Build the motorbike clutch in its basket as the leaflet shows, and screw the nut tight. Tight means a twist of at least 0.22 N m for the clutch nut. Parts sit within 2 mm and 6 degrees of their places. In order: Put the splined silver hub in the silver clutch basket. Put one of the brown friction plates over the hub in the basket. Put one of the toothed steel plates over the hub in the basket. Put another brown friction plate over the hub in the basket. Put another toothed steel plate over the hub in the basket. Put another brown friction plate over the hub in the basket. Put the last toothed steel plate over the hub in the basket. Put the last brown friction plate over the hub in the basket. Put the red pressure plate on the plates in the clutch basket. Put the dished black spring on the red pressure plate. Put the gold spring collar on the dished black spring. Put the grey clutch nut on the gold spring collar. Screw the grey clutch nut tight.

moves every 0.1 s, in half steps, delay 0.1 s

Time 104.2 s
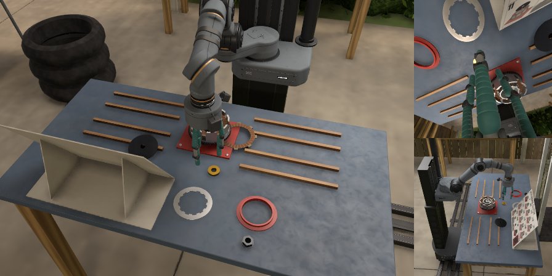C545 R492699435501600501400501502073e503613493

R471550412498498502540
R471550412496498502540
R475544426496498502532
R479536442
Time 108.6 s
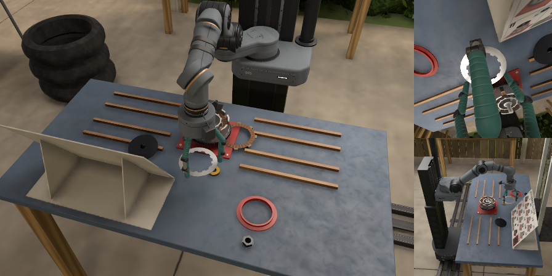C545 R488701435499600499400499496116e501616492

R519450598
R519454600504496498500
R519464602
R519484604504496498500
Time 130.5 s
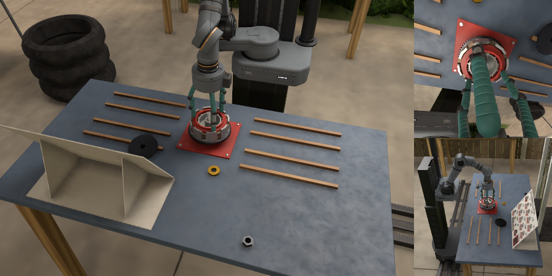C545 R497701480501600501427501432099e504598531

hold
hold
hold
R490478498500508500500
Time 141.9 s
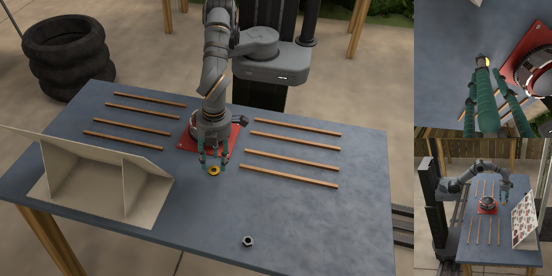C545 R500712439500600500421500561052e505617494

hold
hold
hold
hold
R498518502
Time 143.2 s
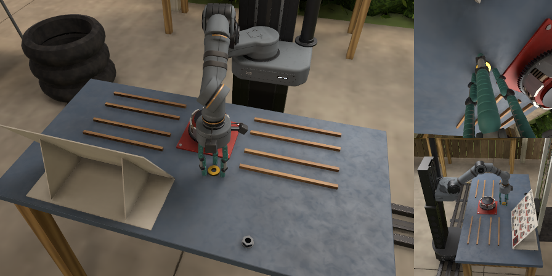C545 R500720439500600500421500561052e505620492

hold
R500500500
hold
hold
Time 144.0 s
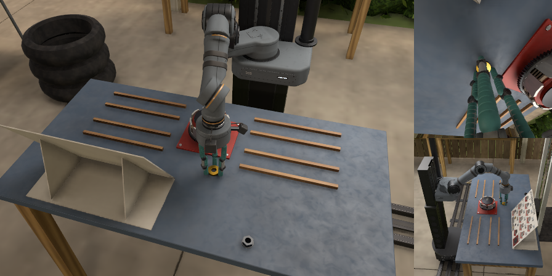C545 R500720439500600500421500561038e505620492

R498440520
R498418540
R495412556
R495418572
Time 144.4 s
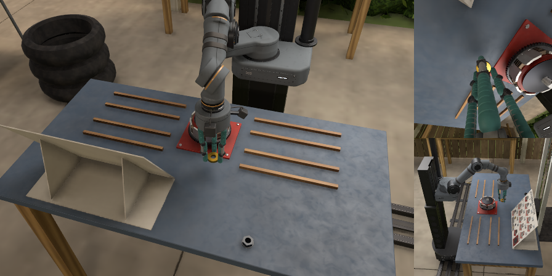C545 R499706445500600499421501561038e505613499

R495428584
R493442594
R493458600
R493476596
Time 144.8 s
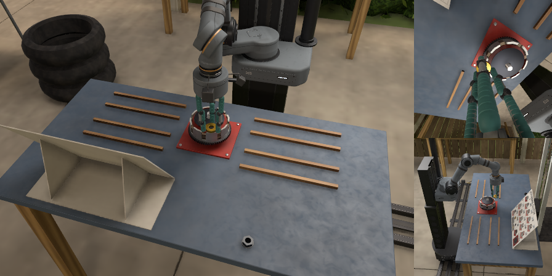C545 R498692464500600498421501561038e505601518

R493488584
R495498556
R500504530
R500508512
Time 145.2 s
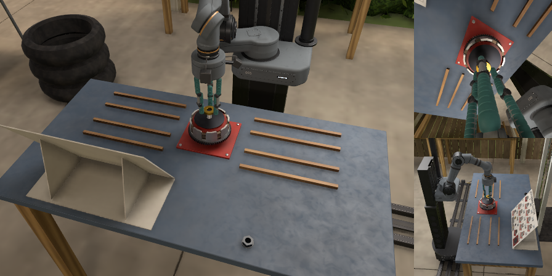C545 R497689479500600499421501561038e505596534

hold
R500502502
hold
hold
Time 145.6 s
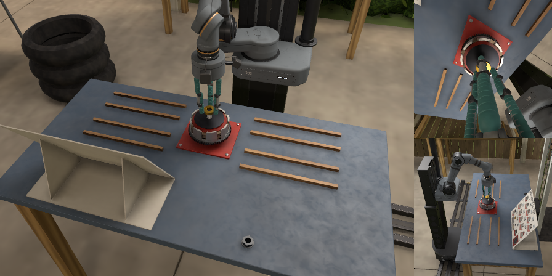C545 R497690480500600500421500561038e505595535

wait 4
R500504500
R500508500
R500510498
R500512500
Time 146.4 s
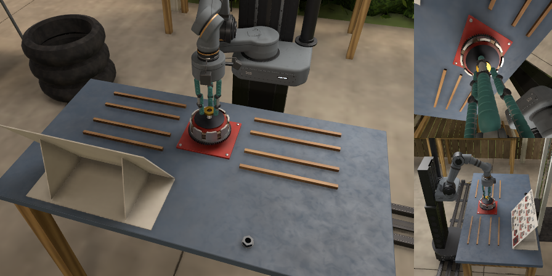C545 R497692480500600500421500561038e505596535

R500516500
R500520500
R500518500
R500514500
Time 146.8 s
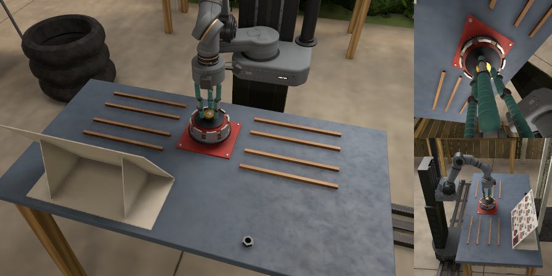C545 R497696480500600500421500561038e504596533

R500508500e498508502
R500504500
hold
hold
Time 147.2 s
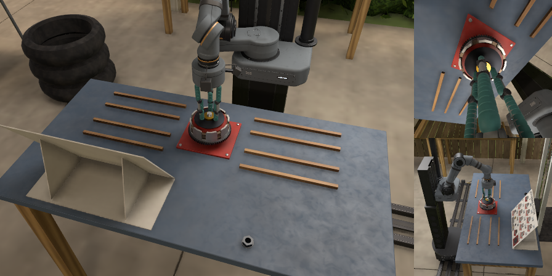C545 R497697480500600500421500561038e504598533

R500500500500500500515
R500500500500500500512
hold
hold
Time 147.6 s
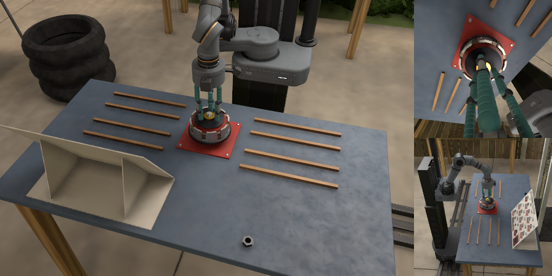C545 R497697480500600500421500561049e504598533

hold
hold
R500470498
R502442490498498502500
R508436464496490504500
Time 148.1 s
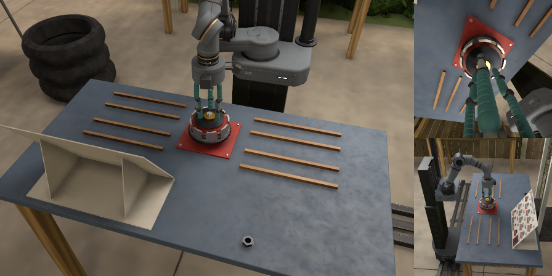C545 R497693480500600499421500561050e504597534

R515450434496482504466
R519478406494476506500
R521506394492472508500
R523520394490472508500
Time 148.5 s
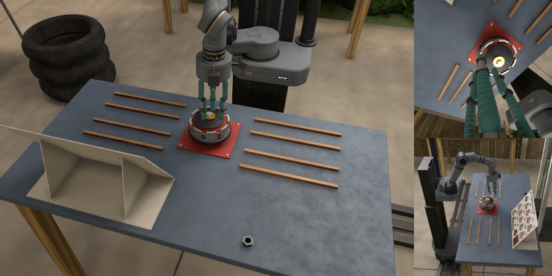C545 R500685464497600495413500549042e506597527

R525524394490472508500
R523526392488472508500
R523528392488472508500
R523528394488472508500
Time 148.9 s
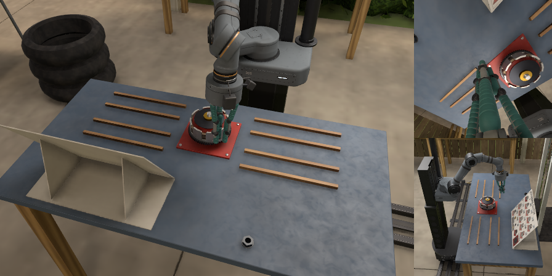C545 R505690441494599488405498530016e510603510

R523526392488470508500e517548428
R523526390488470508500e517552430
R523528392488472508500e521546430
R525528392488472508500e523546430
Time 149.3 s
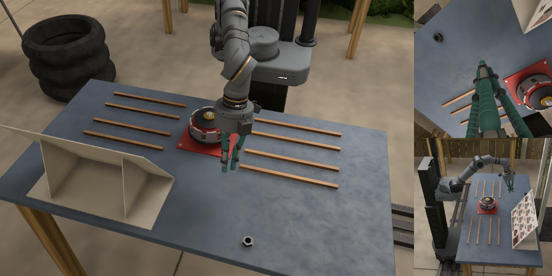C545 R510696418492598479401494509016e514613493

R525526390488470508500
R523526392488472508500
R523528392486472508500
R525528392486472508500
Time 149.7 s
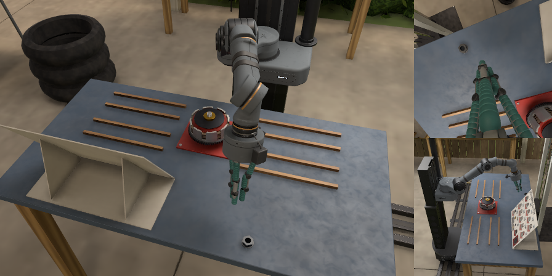C545 R515702395492595471401489488016e519624477

R523526396488472508500
R519524406490474508500
R517524420490480506500
R511520446492488504500
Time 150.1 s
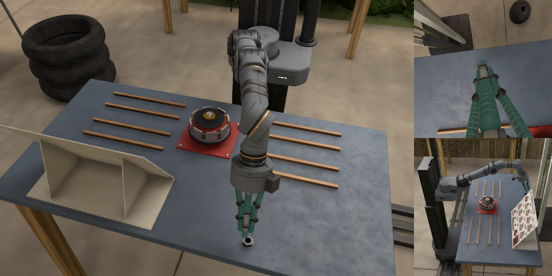C545 R520707374495593464406483470016e526638462

R504516472494494504500
R500510488
R498506496
hold
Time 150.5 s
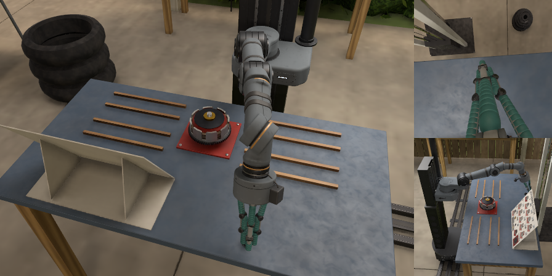C545 R521710369495592461408480467016e529646457

hold
hold
hold
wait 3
R500514498502498500500
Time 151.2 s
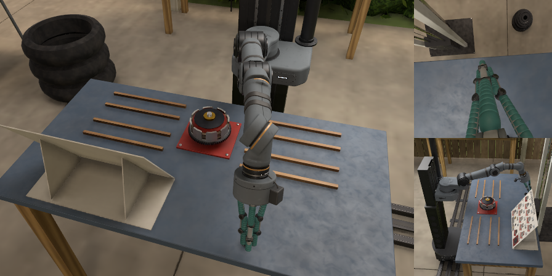C545 R521711369494592460408480467016e529646457

R498530498504498500500
R500534498
R500526498
R498518502
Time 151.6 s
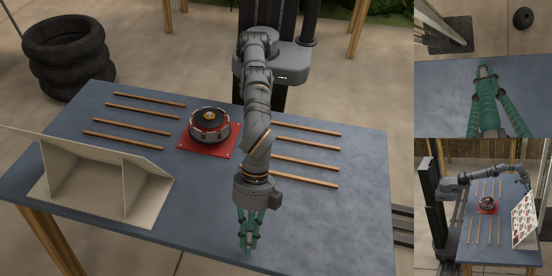C545 R521716368495592462408481466016e530649455

R500516504502500500500
R504510520508500498500
R508504538514500498500
R505500550518500498500
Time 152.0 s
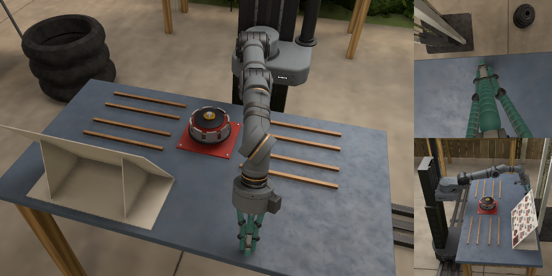C545 R521719370495593465408482465016e529650455

R505502554522500496500
R507504556524500496500
R509504558522500496500
R509502558522500498500
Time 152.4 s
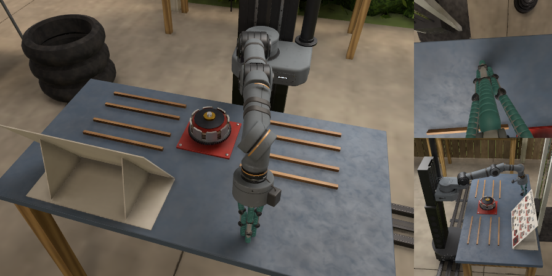C545 R522719381497598479408490463016e530646456

R505502556522500498500
R506504540516500498500
R504498526510500498500
R502472520506498500500
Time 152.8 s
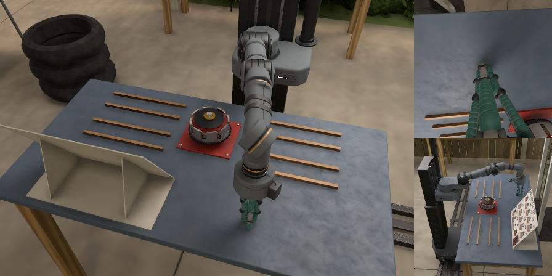C545 R524720392499600492408496462016e530643456

R502450516504494500500
R504446516504482500500
R504454518506470500526
R502476518506466500500
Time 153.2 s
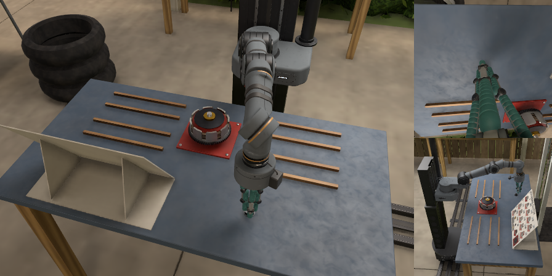C545 R525711396500600495410498456016e531639458

R502498518506466500500
R502518516506472500500
R502530510504480500500
R502530504502488500500
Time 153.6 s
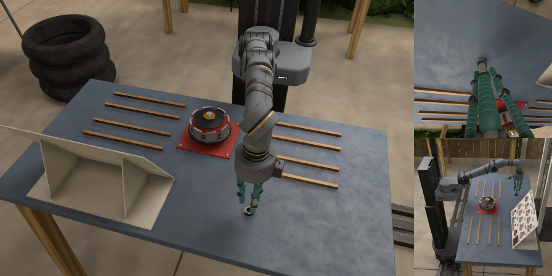C545 R525709399501600499424500435038e531637458

R500522502
R500512500
R500506500
R500502500
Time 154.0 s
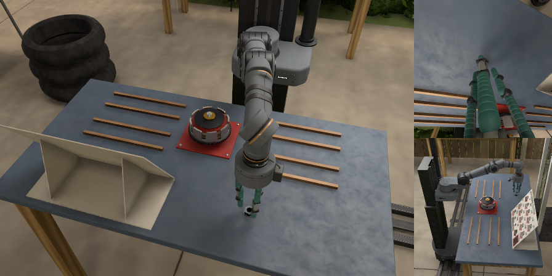C545 R525714400501600500427501431042e530638458

hold
hold
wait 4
R498502500500490502500
R498504500500480502500
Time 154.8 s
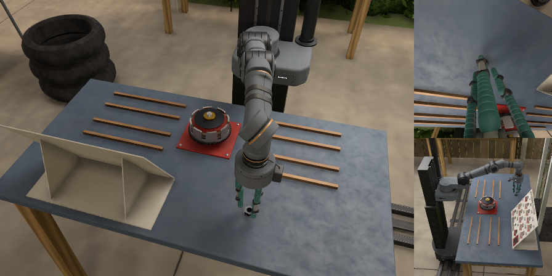C545 R525715400501600500427501432042e530638458

R500506500498478500500
R500510502498480500500
R500514502500488500500
R500518500
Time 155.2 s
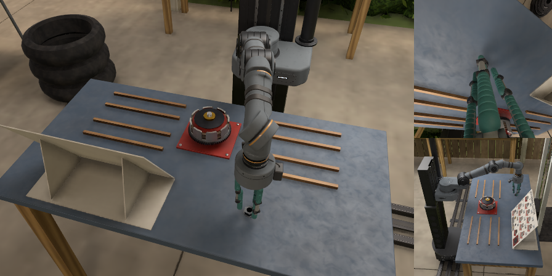C545 R525716400500600500438500421042e530637459

R500516498
hold
R500502500
R500500500500500500473
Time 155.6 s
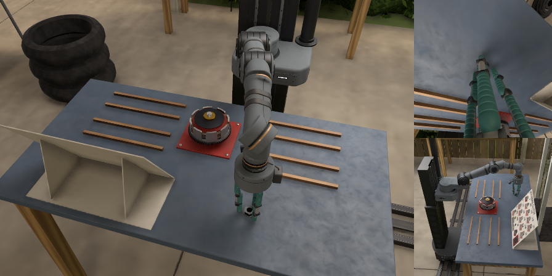C545 R525719400500600500440500420042e530638458

hold
hold
hold
hold
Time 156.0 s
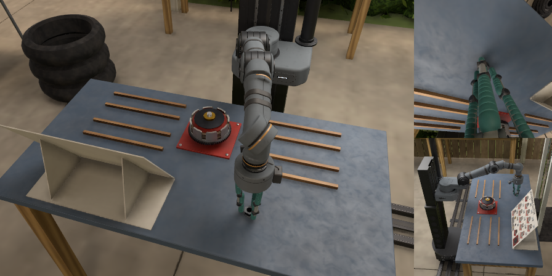C545 R525719400500600500440500420027e530638458

hold
hold
hold
R496480516e490476516
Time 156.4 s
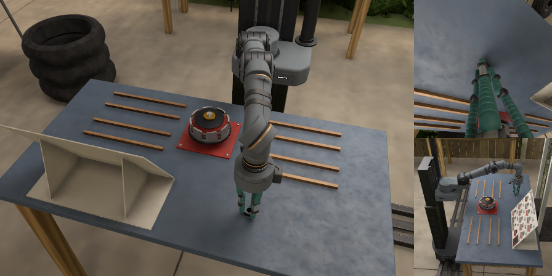C545 R525719400500600500440500420026e530638458

R488460534500498500500e482448534
R477452558500494500500e473424556
R473456580500492500500
R471460590502492498500
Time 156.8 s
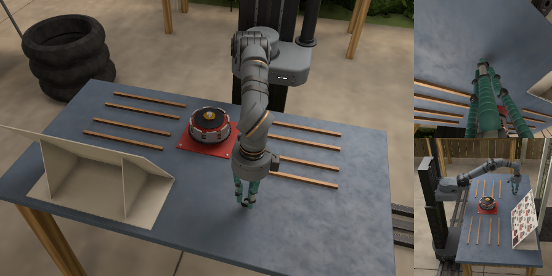C545 R522712407499600499441499419026e526628465

R469464592504492498500
R469468592504490500500
R469468590504490500500
R469468592504492498500
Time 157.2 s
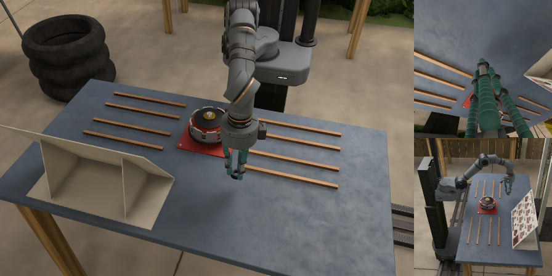C545 R515704427499600499447499415026e519611483

R467468592504492498500
R467468592502490500500
R469466590502490500500
R469466590504492500500
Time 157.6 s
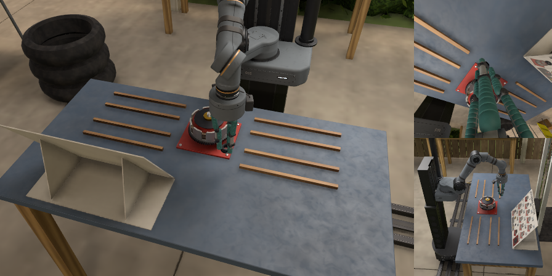C545 R508696449500600498454498411026e513598507

R467468590504492500500
R467470590504490500500
R469474588504490500500
R473484578504492500500
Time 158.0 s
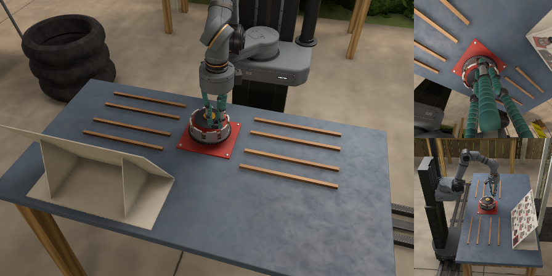C545 R501690466500600499459499409026e511594521

R477494562
R488504534502498498500
R494510514502498500500
R498508504
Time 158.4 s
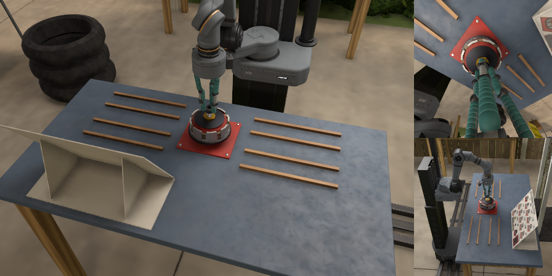C545 R497688480500600499463500407026e510592533

R500504500
hold
hold
hold
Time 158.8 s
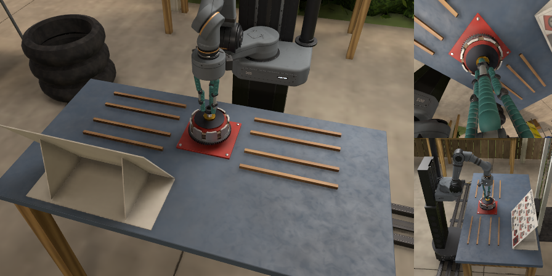C545 R497690480500600500463500407026e510592533

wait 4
R502504500
R502508498502500500500
R502510498
R500510500
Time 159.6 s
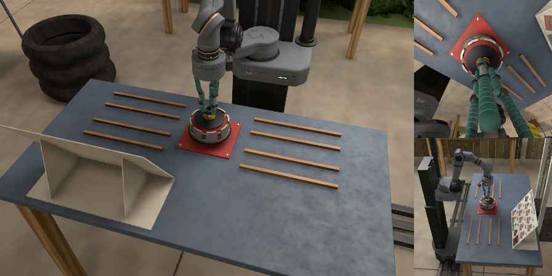C545 R497691480500600501463501407026e510592532

R500508502
R500506500
hold
R502502500
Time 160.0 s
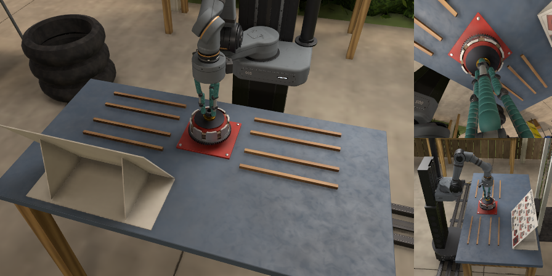C545 R497692480500600501463501407026e509592531

hold
hold
R502502500500542500500
R502502500500584498500
R502502500500600498500
